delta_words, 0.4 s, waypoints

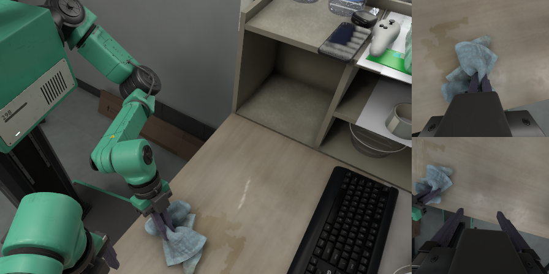R -176 556 155, 0 100 0, -37 0 -93, 80. L -88 714 325, 25 92 -30, -67 -6 -74, 6. Camera 739, 0 75 66, 100 0 0

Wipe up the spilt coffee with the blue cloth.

R right 0 tipaway 0 L left 2 down 1 away 35 tipaway 0 close 1
